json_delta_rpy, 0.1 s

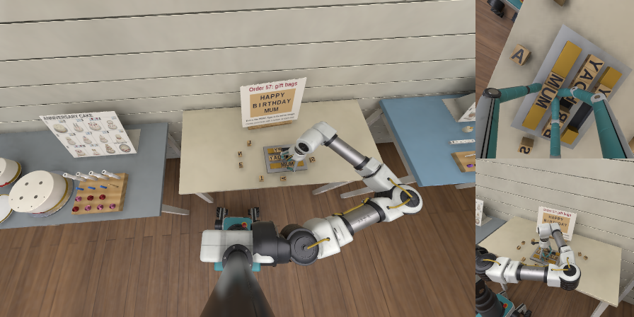R 436 -282 37, 6 2 -100, 99 9 6, 23, tips 0 -33 200, 9 6 201, -7 6 200. Base. Camera 111 -8 922, 36 1 -93, 1 -100 0

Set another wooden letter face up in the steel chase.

{"arm": {"position": {"x": 1.0, "y": -0.3, "z": -1.1}, "rotation": {"roll": -0.2, "pitch": 1.1, "yaw": 0.0}, "grip": 0.04}}
